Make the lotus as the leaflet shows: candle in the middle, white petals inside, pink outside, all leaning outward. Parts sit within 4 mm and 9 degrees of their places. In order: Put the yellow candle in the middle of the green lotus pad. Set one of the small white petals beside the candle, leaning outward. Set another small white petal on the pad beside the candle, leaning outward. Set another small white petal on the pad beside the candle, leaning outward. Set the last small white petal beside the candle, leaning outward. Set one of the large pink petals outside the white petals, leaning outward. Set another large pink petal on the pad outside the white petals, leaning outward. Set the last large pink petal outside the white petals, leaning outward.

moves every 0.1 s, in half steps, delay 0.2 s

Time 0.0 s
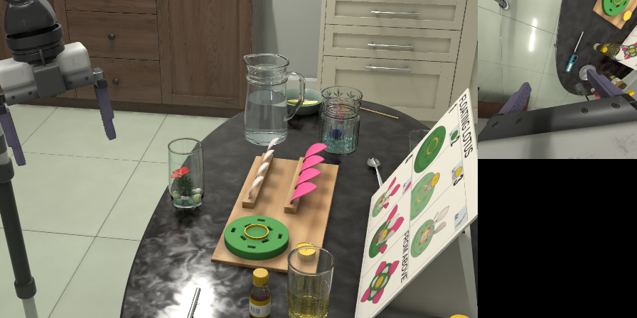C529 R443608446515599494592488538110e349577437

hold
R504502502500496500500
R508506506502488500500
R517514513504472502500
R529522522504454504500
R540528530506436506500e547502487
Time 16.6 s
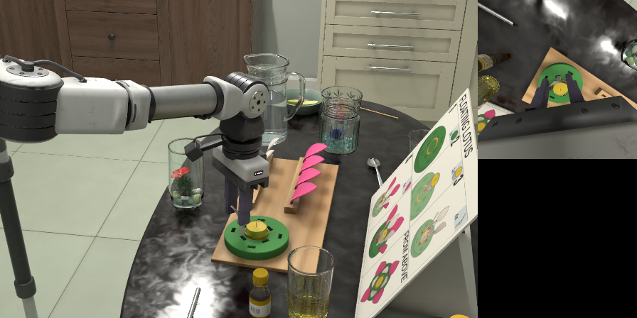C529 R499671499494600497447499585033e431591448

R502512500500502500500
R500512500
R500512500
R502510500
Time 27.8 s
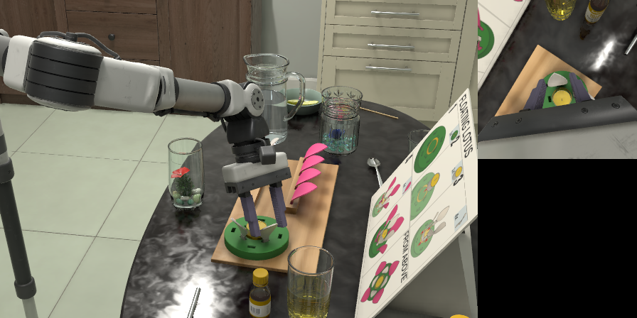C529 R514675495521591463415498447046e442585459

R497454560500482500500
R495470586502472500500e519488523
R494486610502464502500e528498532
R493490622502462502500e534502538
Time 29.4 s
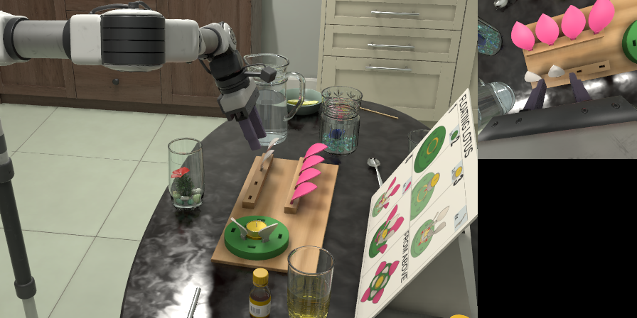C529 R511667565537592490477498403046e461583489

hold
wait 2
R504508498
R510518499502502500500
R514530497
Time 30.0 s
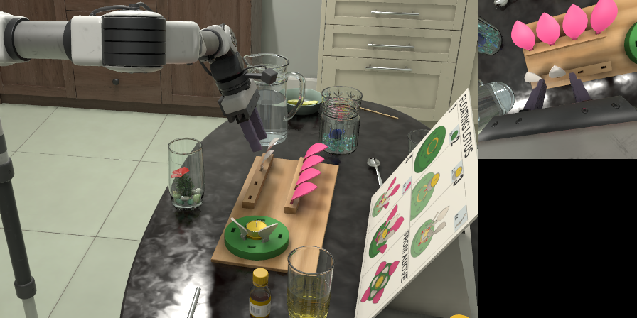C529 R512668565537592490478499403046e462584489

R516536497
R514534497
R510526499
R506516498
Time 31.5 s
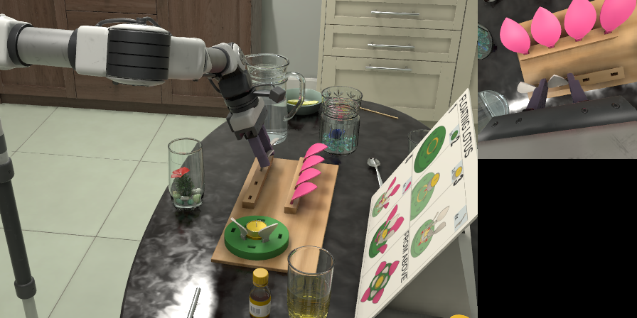C529 R516677564537592491477500403038e462590490

hold
R500488500
R500474498
R498454496500508498500
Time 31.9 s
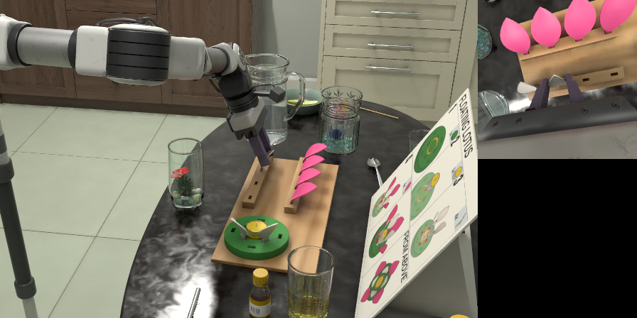C529 R516677564537592491477500403033e462590490

R497446490500518500500
R495454482500536500500e498480500
R494472470500554500500e502494506
R490488463500570500500e505506512
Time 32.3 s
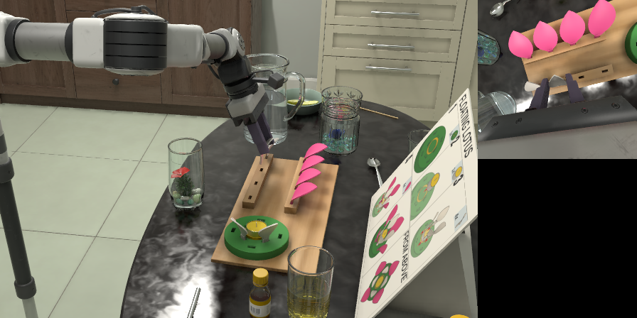C529 R515668562536592488469500405033e462585490

R488494459498578500500
R486498457498582500500
R486498457498584500500
R486498457498584500500
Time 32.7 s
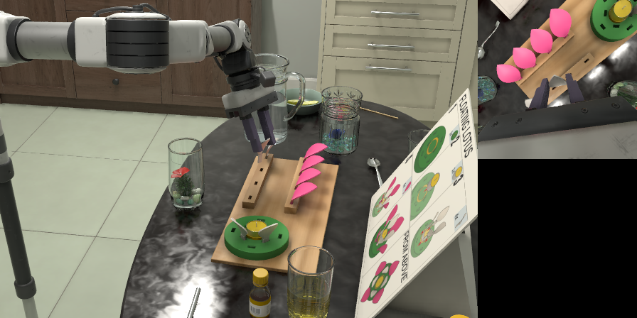C529 R513665555527592471428499431033e462585491

R486496459498582500500
R484498459498582500500
R484498459500584500500
R484498461500584500500
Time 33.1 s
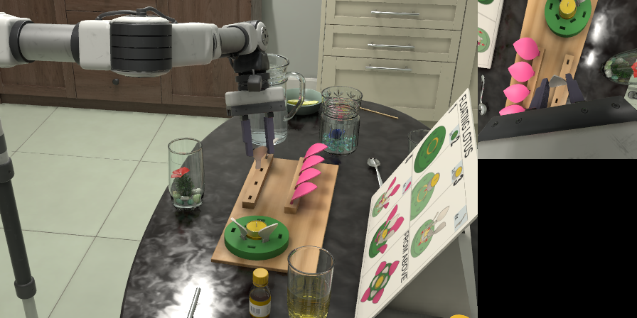C529 R511664546507591460402499481033e463587493

R484496463498582500500e497502490
R484498465498582502500e495492488
R486498465498584502500e491496479
R486496467498584500500
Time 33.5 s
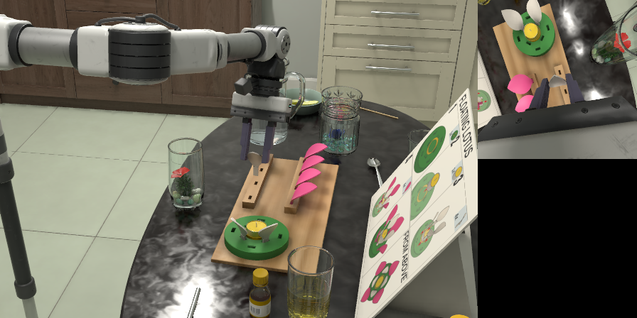C529 R507664539484591462408499538033e463589491

R486498469498582500500
R488498469500582502500
R488498469500584502500
R490498469500584502500
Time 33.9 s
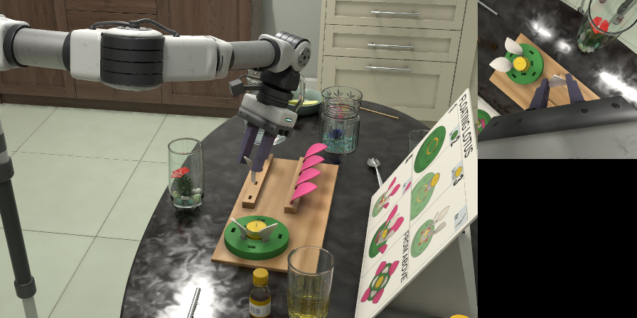C529 R504664532465591476444500583033e461590486

R490498469500582500500
R494496470500582500500
R494496470500584502500
R496498472500584502500
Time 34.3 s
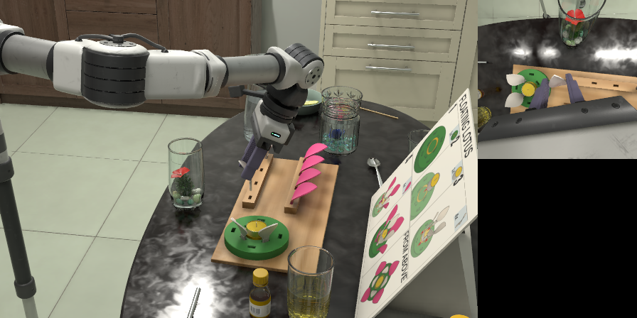C529 R502663526457590499498500600033e456592476

R496500470500582502500
R498504470500580502500
R500510468500578502500
R502524470500564500500
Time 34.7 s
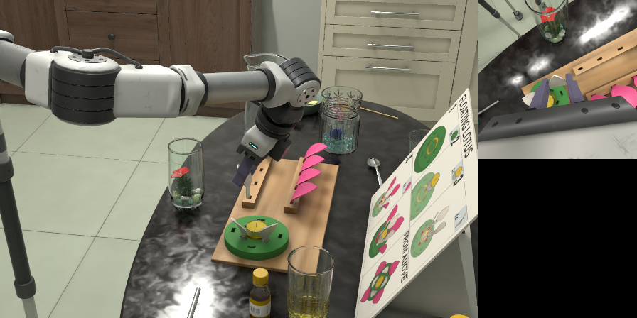C529 R501663520463590523553501585033e447593464

R504532472500548500500
R505530482500528500500
R505522490500514500500
hold
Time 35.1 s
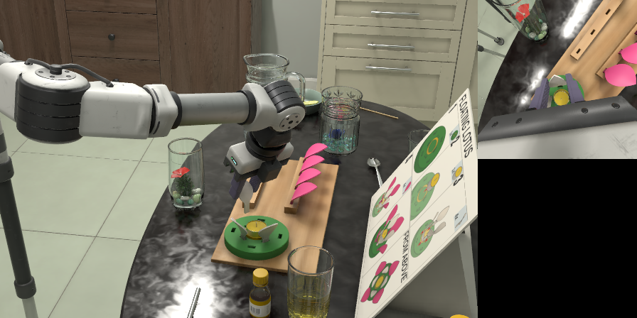C529 R502668515475590535583501556033e438594454

R500504498
R500500498500500500500
hold
R500500500
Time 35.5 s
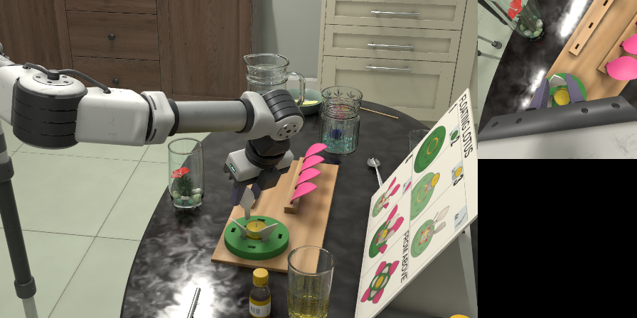C529 R502670514476590536585501553033e437596453

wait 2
R500502500
R500506498
R500510496
R502510494
R502510494
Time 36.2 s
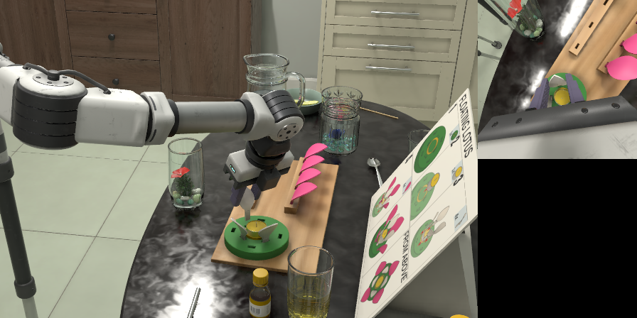C529 R502670514476590536585501553033e437596453

R500512498
R500512500
R500512500
R500510500
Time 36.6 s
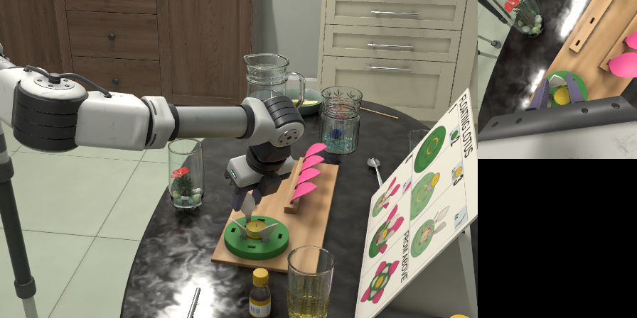C529 R502672513476590536585501553033e437597453

R500510500
R500510500
R500512500
R500510500
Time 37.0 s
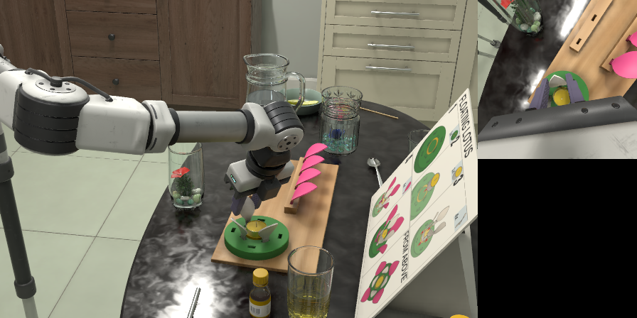C529 R502674513476590536585501553033e437598454

hold
hold
R500502500500500500514
hold
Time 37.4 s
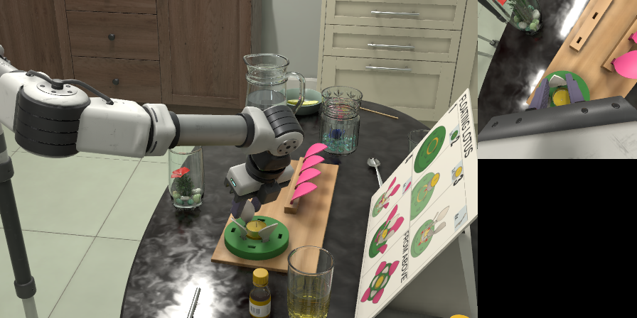C529 R502676513476590537585501553033e437599454

hold
hold
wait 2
R500492500
R500482502500498500500
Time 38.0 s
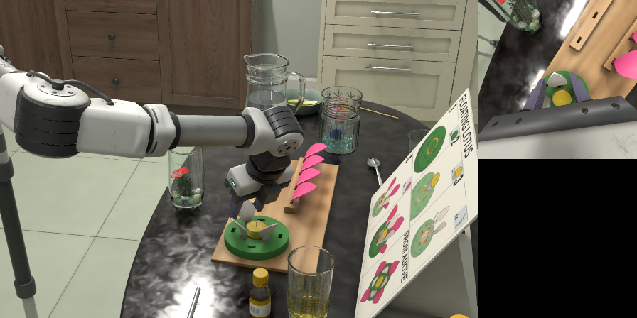C529 R502676513476590537585501553047e437599454

R500464506500488500500
R499448516500472500500
R498446526500452500500
R498462536500434500500
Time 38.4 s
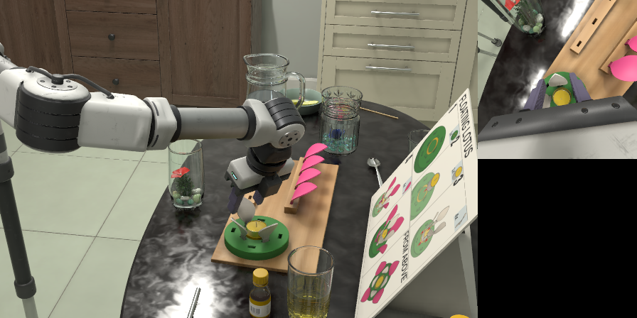C529 R502671514474590535582501557047e438598454

R497480544500422500500
R499492546500416500500
R499496544500414500500
R501496544500414500500
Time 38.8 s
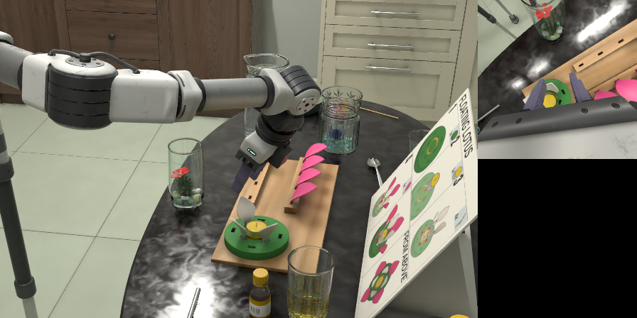C529 R502665521461590520547501588047e446594463

R503496544500414498500
R505498544500414498500
R505498544500414498500
R507498545500414498500
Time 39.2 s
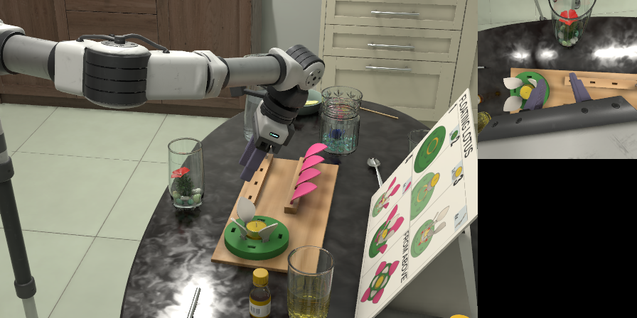C529 R502664530457590495489500599047e456592477

R507496545500412498500
R509496547500412500500
R511496549500414500500
R511498549502414500500
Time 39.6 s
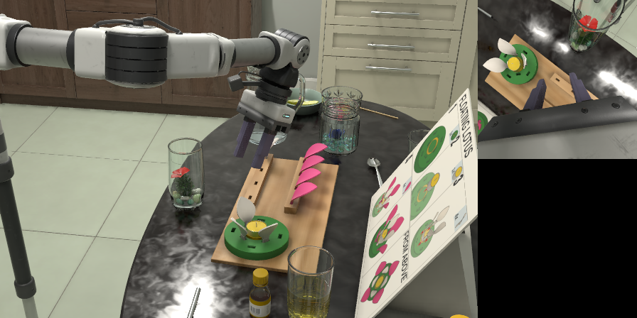C529 R504663539468590472434500575047e462590489

R511498549502414498500
R511498549502414498500
R513496553500414500500
R513496553500414500500
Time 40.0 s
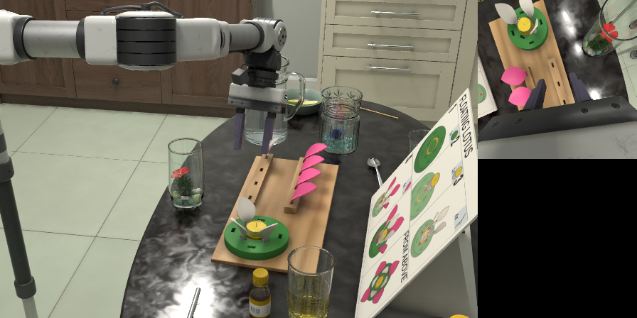C529 R506663548489591459403500525047e465586498

R513496555502414500500
R513498555502414500500
R513496557500414500500
R511496559500414500500
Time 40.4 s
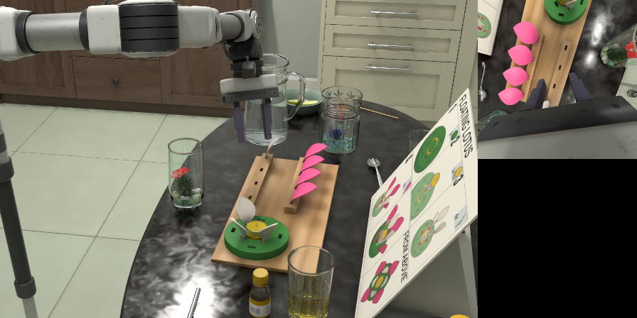C529 R509662559513591461406499466047e465583502

R511500559502414500500
R513506557502416500500
R515516549500426500500
R518526539500442500500
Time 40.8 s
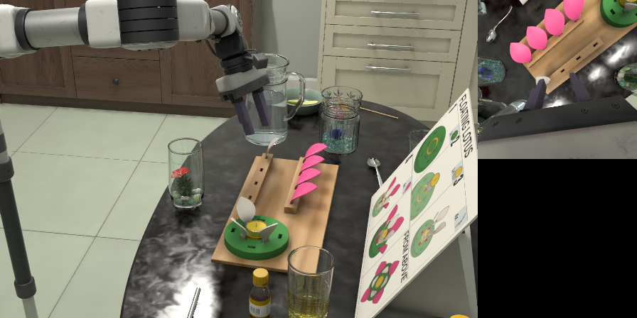C529 R511662571533591476442499419047e465580503

R517528525502460500500
R513524513502478500500
R508514504
R502506502500498500500
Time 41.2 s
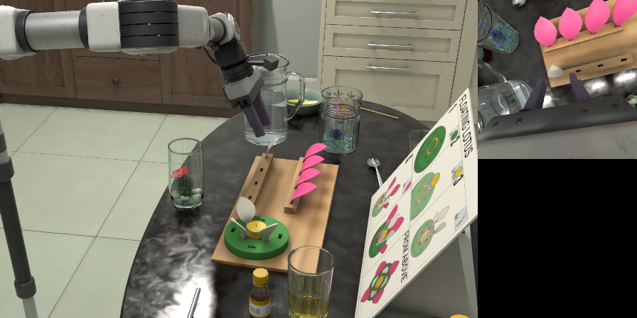C529 R514666578539592490476500403047e465582502

hold
hold
hold
hold
R504510500
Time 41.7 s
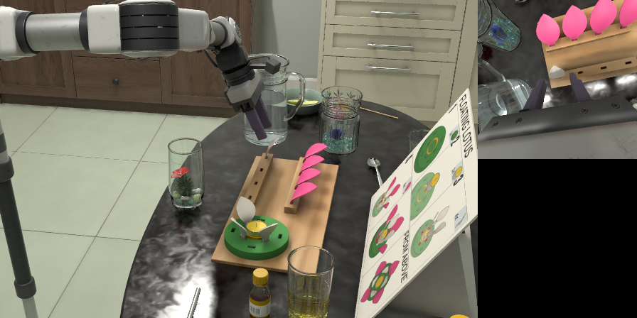C529 R515668578539592491478500403047e465583502

R510520499498500500500
R514530499
R516534499
R514534497
R512526497e502526502
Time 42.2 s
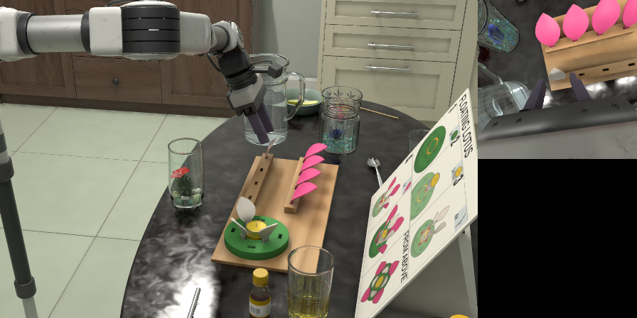C529 R516671578539591490478499403047e466585504

R508516498e500518498
R504510498
hold
hold
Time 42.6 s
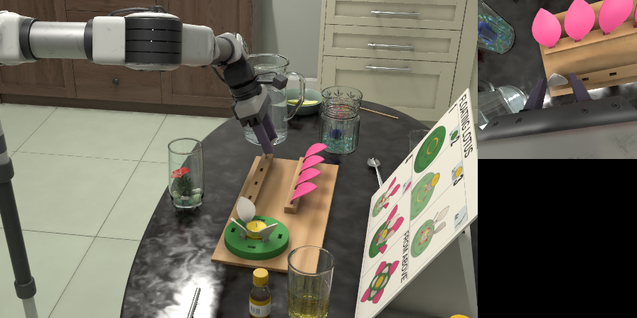C529 R519677578539592490478499403047e466590504

hold
R500500500500500500484
hold
hold
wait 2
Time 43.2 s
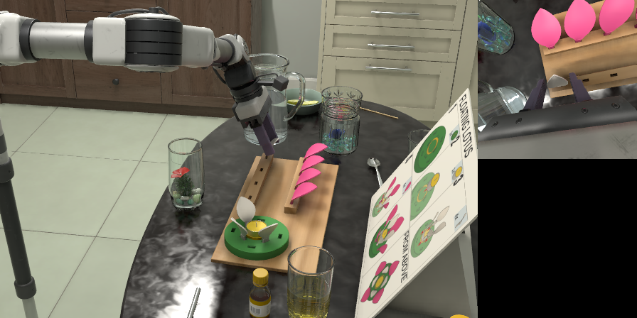C529 R519677578539592490478499403040e466590504

hold
hold
hold
R500488500
R500474500
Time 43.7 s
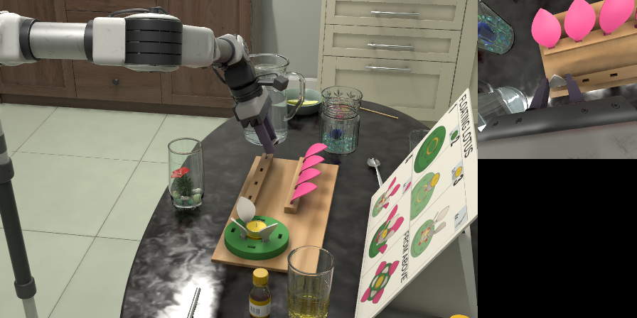C529 R519677578539591490478499403032e466590504

R500454496
R499446490500496500500
R500452470500490500500
R501466446500482500500
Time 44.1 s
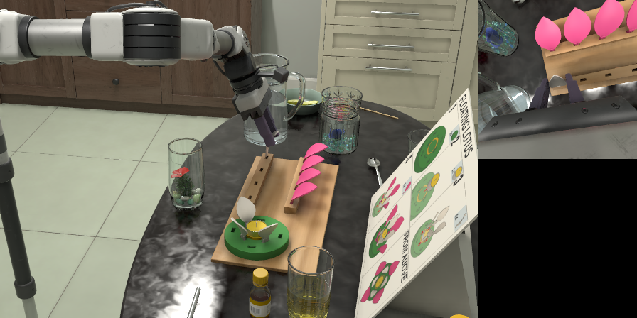C529 R519671577539591490478499403032e466587503

R503480412500470500500
R503486388500462498500
R501486372500458498500
R502486370500456498500
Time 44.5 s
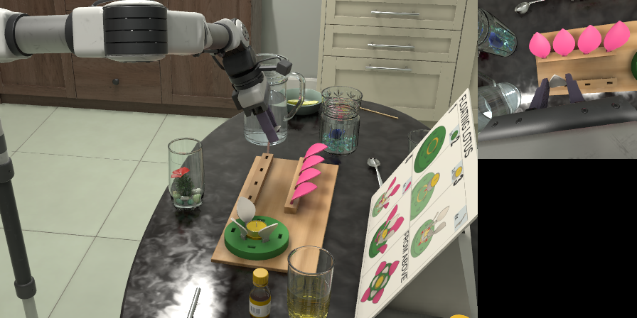C529 R519664564540591497493499400032e462581491

R502488368500454498500
R502490368500454498500
R500498368502456498500
R495512374502460500500
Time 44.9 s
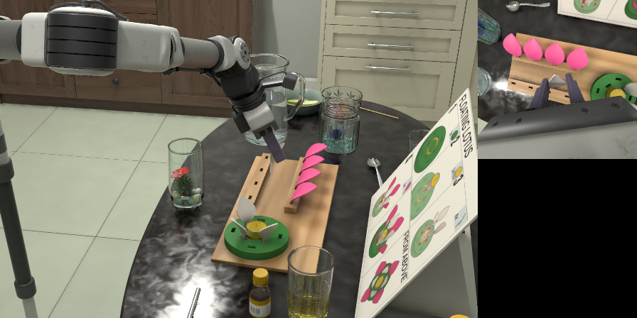C529 R520662538541591510524500403032e448576467

R492530393500466500500
R491542417500474498500
R493540450500484498500
R494528474500492500500
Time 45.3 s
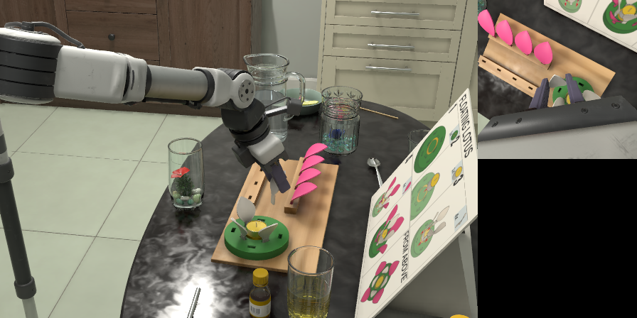C529 R519665515537590521548501412032e432579450

R496514492
R498506498
hold
hold
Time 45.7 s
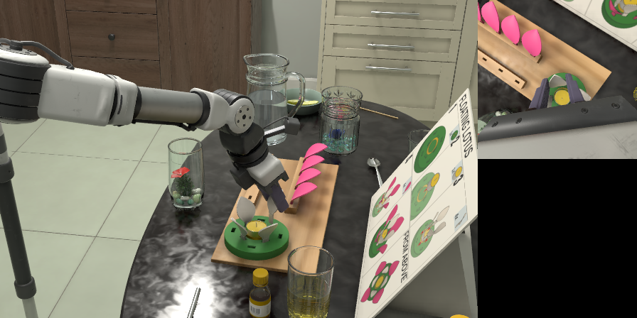C529 R518670510536590524553501415032e428584447

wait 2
R498504500498498498500
R496508498
R496510498498498498500
R496510500498498498500
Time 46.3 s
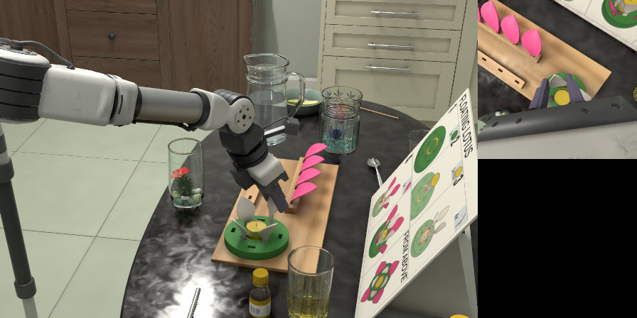C529 R518670510536590523553501415032e428584447

R498512500
R500512500
R502512500
R500512500
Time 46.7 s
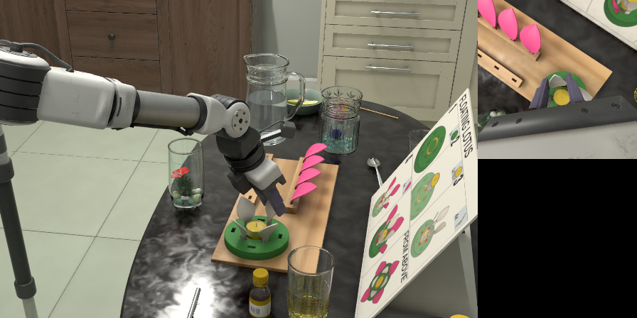C529 R517672510537590523554499416032e427584446

R500514500
R500514500
R500512500
hold
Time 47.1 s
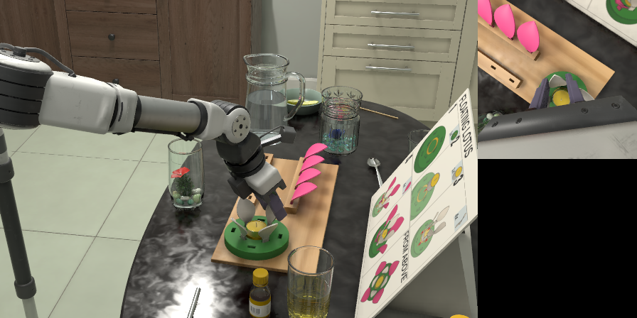C529 R517675510537590523554499416032e428586447

hold
R500502500500500500514
hold
hold
hold
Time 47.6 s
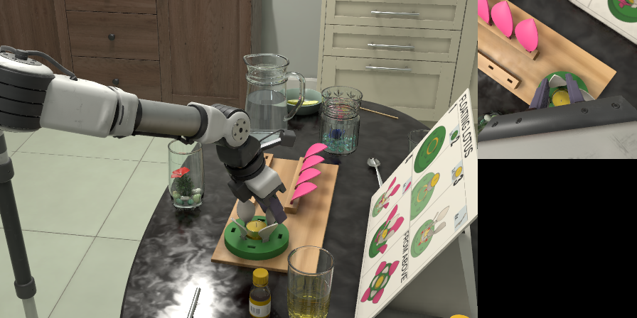C529 R517676510538590523554499416032e428587447

hold
R500498500
hold
R500490500500502500500
R502478502500504502500
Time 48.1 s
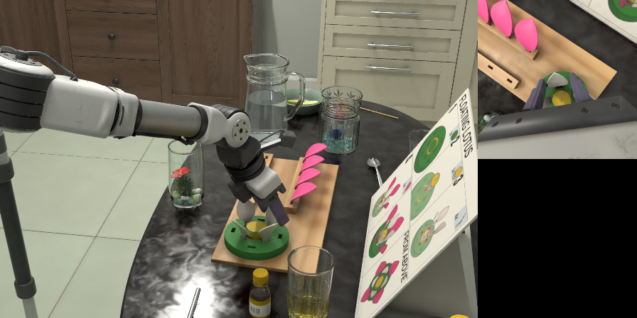C529 R517676510537590523554499416046e428587447

R508458506500516506500
R513442515499532512512
R521444525501550520500
R528460534504566526500
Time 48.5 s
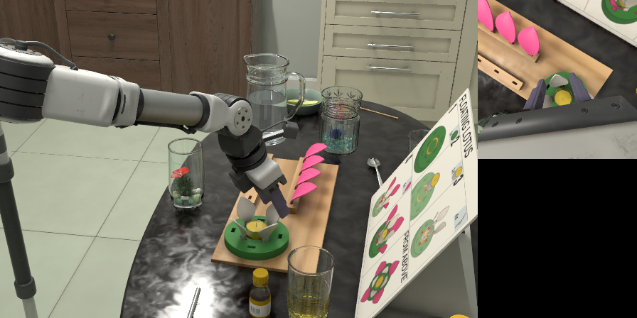C529 R518671510537591520548500412046e429584447

R532476538508576531500
R534484540510580531500
R533492544514580529500
R533500546519578525500
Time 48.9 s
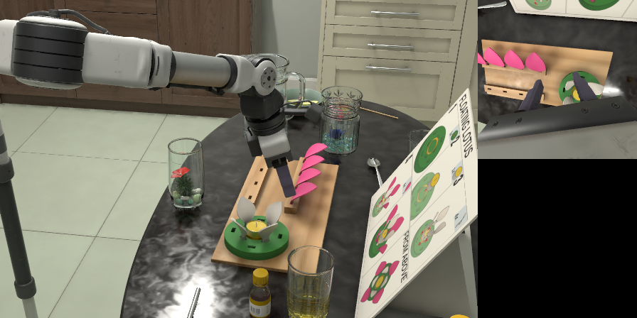C529 R523663517526596508503508400058e439577457

R532514540519568519500
R528524532515552513500
R519526521510532507500
R511520513506516502500
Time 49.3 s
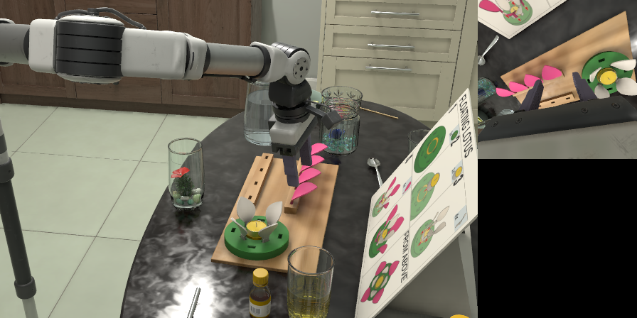C529 R530664525514599509453515413058e450580468

R504512504
hold
hold
hold
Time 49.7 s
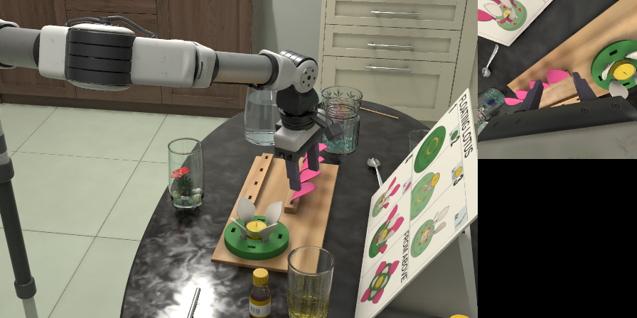C529 R532668528513599511443516419058e453584472

hold
R502510502
R504520504
R506532504
R506536504
R506536504
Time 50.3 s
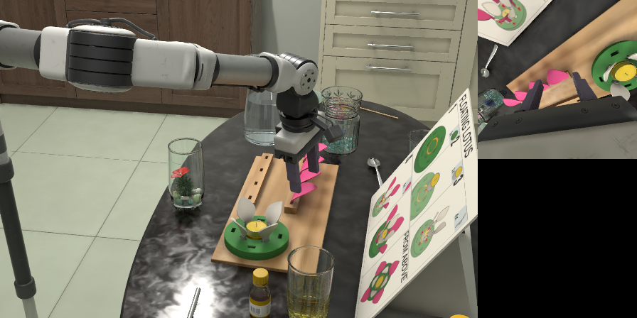C529 R532669528513599511443516419058e453585472

R504528504
R502518502
R500510502
hold
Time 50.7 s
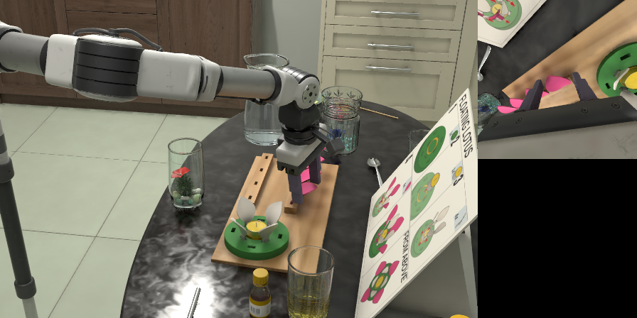C529 R533676529513599511443516419058e454589474

R500500500
hold
R500498500500500498483
R500500500
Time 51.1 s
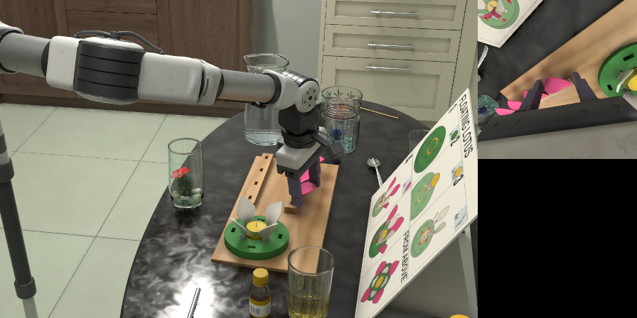C529 R533677529513599511443516419058e455590474

hold
hold
hold
hold
